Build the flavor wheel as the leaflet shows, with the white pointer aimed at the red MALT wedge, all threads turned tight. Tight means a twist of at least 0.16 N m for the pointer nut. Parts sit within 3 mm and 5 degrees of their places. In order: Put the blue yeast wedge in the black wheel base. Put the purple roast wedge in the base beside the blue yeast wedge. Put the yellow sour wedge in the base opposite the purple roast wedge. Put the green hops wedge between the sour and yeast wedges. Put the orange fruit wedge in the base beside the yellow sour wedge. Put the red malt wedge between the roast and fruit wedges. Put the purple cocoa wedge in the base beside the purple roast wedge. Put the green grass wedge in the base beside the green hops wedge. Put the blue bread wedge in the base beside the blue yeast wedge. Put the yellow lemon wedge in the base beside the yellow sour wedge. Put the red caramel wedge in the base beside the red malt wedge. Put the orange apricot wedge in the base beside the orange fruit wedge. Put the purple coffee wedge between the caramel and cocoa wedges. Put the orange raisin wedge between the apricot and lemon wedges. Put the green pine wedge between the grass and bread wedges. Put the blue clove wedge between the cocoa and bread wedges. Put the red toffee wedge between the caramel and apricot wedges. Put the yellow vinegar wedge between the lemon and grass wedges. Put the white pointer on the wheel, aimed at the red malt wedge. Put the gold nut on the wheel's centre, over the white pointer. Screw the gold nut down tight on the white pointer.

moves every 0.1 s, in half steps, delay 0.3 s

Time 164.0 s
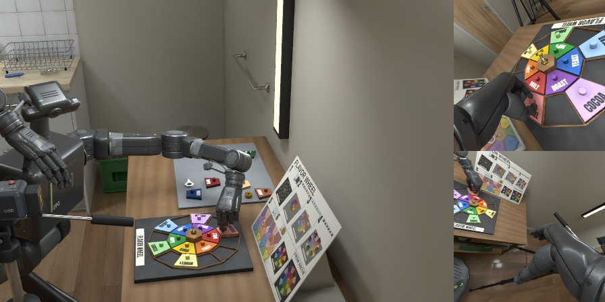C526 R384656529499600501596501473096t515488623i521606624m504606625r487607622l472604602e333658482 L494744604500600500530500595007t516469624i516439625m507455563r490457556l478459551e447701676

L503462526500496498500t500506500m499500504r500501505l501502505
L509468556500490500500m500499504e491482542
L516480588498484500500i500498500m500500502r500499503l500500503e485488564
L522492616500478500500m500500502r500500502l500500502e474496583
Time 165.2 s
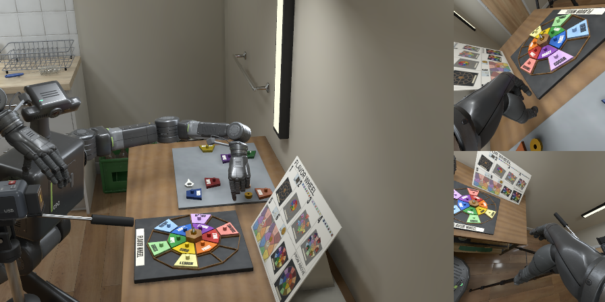C526 R384656529499600501596501473096t515488623i521606624m504606625r487607622l472604602e333658482 L503737648501600500501500600016t515475624i515431625m506456574r490460566l478461559e438698703

L523500624500476500500
L518500602502480500500
L512502576502486500500
L507500540502492500500
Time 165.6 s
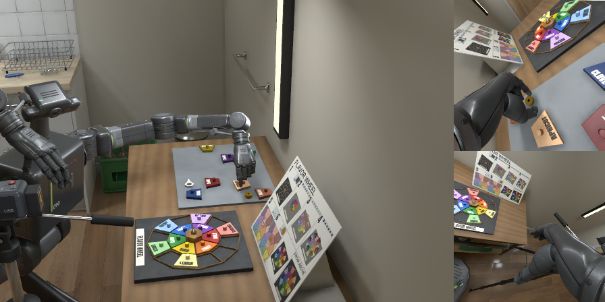C526 R384656529499600501596501473096t515488623i521606624m504606625r487607622l472604602e333658482 L508737673500600499484501599016t515475624i515431625m506456574r490460566l478461559e433697710

L502500516
hold
L498498500
hold
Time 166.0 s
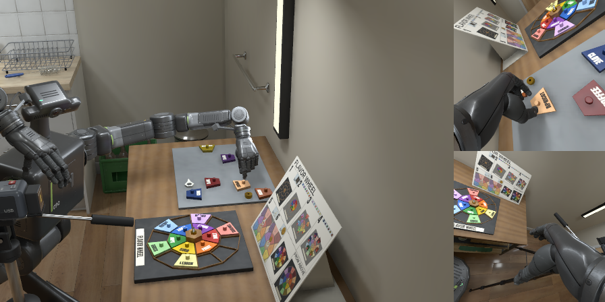C526 R384656529499600501596501473096t515488623i521606624m504606625r487607622l472604602e333658482 L511738686500600500475500597016t515475624i515431625m506456574r490460566l478461559e432697712

L498498500t500499501i500502500
L498506498t500498500i501504499
L500516496t500499500i500502500
L500526496t500495500i500504500
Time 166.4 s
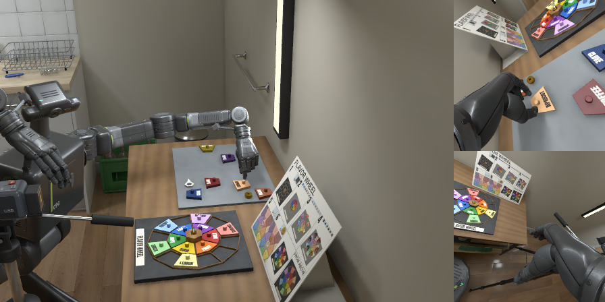C526 R384656529499600501596501473096t515488623i521606624m504606625r487607622l472604602e333658482 L511738687500600500475500597016t515475624i515431625m506456574r490460566l478461559e432697712

L500528496
L498524498i500505500
L498516500t499496500i500504500
Lt499496500i500505500
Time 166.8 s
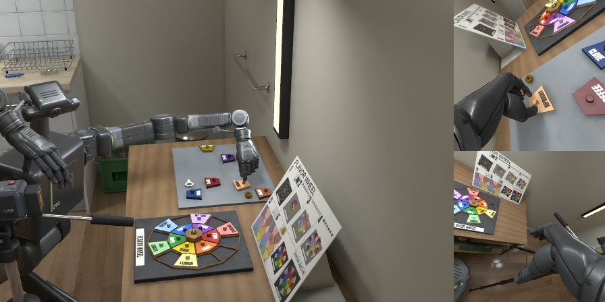C526 R384656529499600501596501473096t515488623i521606624m504606625r487607622l472604602e333658482 L511743686500600500475500597010t516470624i515436625m506456574r490460566l478461559e432699711

Lt500496500i501505500
Lt500495500i500505500
Lt500498499i500502499
Lt501494498i501506498m500500499r500500499l501500499
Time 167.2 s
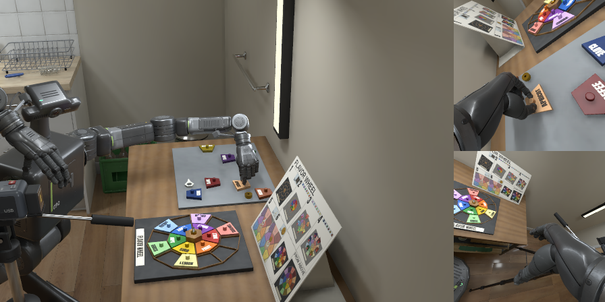C526 R384656529499600501596501473096t515488623i521606624m504606625r487607622l472604602e333658482 L511745686500600500475500597003t515467625i516441626m506456574r490460566l478461559e432700711

Lt501490496i502510496m500500497r500500497l501500497
Lt501489496i502511496
Lt501489497i502511496m500500497r500500497l501500497
Lm500500497r500500497
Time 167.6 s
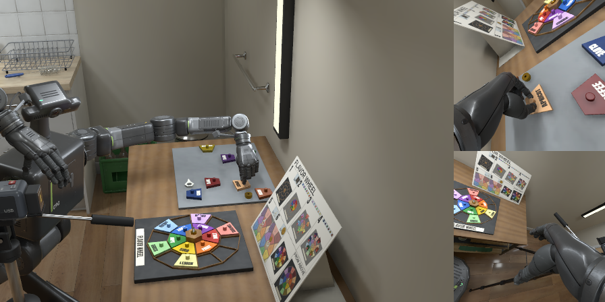C526 R384656529499600501596501473096t515488623i521606624m504606625r487607622l472604602e333658482 L511745686500600500475500597002t515466624i516442625m506456574r490460565l479461559e432700711

L498496498m500500497l500500498
L498496496m500500497r500500497l500500498
hold
Lm500500497r500499497l500499498
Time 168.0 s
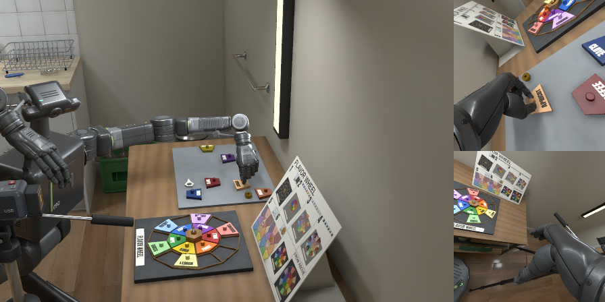C526 R384656529499600501596501473096t515488623i521606624m504606625r487607622l472604602e333658482 L511745686500600500475500597001t515465624i516442625m507456569r490460561l479461555e432700711

hold
Lm500500497l500499498
L498488500
L498472500m500499498r499499499l500499499
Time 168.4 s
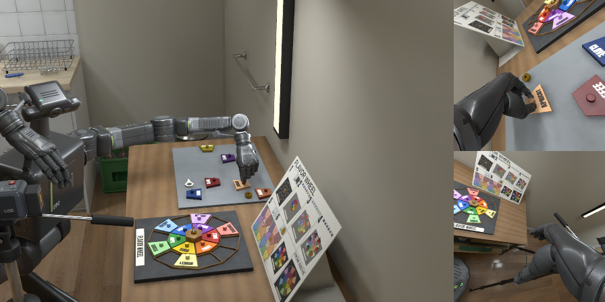C526 R384656529499600501596501473096t515488623i521606624m504606625r487607622l472604602e333658482 L511745686500600500475500597001t515465624i516442625m507456566r490459558l479460553e432700711

L494452494498496498500e492478512
L488434484498488500500
L477426464500472500500t502489496m500500499r500498499l500499500
L465430439500454500500
